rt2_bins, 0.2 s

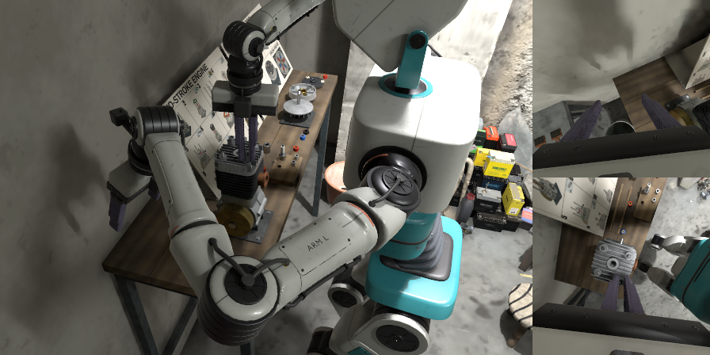R 363 100 257, 1 0 -100, -97 -26 -1, 12. L 508 318 230, 41 -7 -91, -18 -98 0, 93. Base. Camera 34 773 824, 29 -70 -65, -92 -39 0

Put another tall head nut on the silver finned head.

0 128 128 128 128 128 127 201 128 128 128 128 128 128 70 128 128 128
